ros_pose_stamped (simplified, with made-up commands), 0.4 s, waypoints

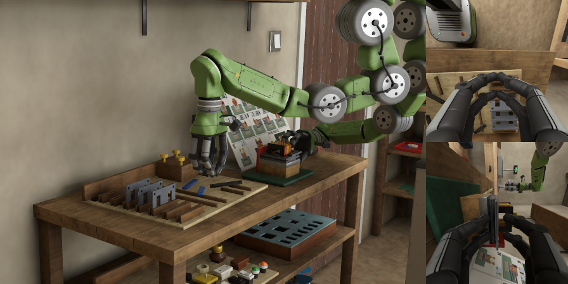R 411 -39 78, 0 100 -5, -1 5 100, 22, tips 19 -19 146, 18 19 146, -18 18 146, -18 -19 146. L 332 496 136, -1 0 -100, 0 100 0, 0, tips 18 7 146, 18 -6 146, -18 -7 146, -18 6 146. Base. Camera -532 1642 536, 58 -78 -22, -80 -60 2
right_pose: {position: {x: 0.4110, y: -0.0387, z: 0.0777}, orientation: {x: -0.005, y: 0.723, z: 0.691, w: 0.003}}
right_gripper: {position: 0.0217}
right_thumb: {thumb_x: 0.0187, thumb_y: -0.0190, thumb_z: 0.1459}
right_index: {index_x: 0.0184, index_y: 0.0188, index_z: 0.1464}
right_middle: {middle_x: -0.0184, middle_y: 0.0183, middle_z: 0.1465}
right_ring: {ring_x: -0.0184, ring_y: -0.0190, ring_z: 0.1461}
left_pose: {position: {x: 0.3315, y: 0.4962, z: 0.1362}, orientation: {x: -0.001, y: -1.000, z: 0.001, w: 0.004}}
left_gripper: {position: 0.0000}
left_thumb: {thumb_x: 0.0185, thumb_y: 0.0066, thumb_z: 0.1461}
left_index: {index_x: 0.0184, index_y: -0.0063, index_z: 0.1463}
left_middle: {middle_x: -0.0184, middle_y: -0.0066, middle_z: 0.1458}
left_ring: {ring_x: -0.0184, ring_y: 0.0064, ring_z: 0.1459}
base: {forward: 0.0000, left: 0.0000, turn_left: 0.000}

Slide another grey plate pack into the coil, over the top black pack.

right_pose: {position: {x: 0.4111, y: -0.0676, z: 0.0741}, orientation: {x: 0.002, y: 0.817, z: 0.577, w: -0.003}}
right_gripper: {position: 0.0214}
right_thumb: {thumb_x: 0.0187, thumb_y: -0.0185, thumb_z: 0.1469}
right_index: {index_x: 0.0184, index_y: 0.0195, index_z: 0.1459}
right_middle: {middle_x: -0.0184, middle_y: 0.0191, middle_z: 0.1461}
right_ring: {ring_x: -0.0184, ring_y: -0.0201, ring_z: 0.1460}
left_pose: {position: {x: 0.3316, y: 0.4961, z: 0.1362}, orientation: {x: -0.001, y: -1.000, z: 0.001, w: 0.004}}
left_thumb: {thumb_x: 0.0185, thumb_y: 0.0040, thumb_z: 0.1451}
left_index: {index_x: 0.0184, index_y: -0.0033, index_z: 0.1453}
left_middle: {middle_x: -0.0184, middle_y: -0.0032, middle_z: 0.1441}
left_ring: {ring_x: -0.0184, ring_y: 0.0034, ring_z: 0.1440}
base: {forward: 0.0000, left: -0.0001, turn_left: 0.000}
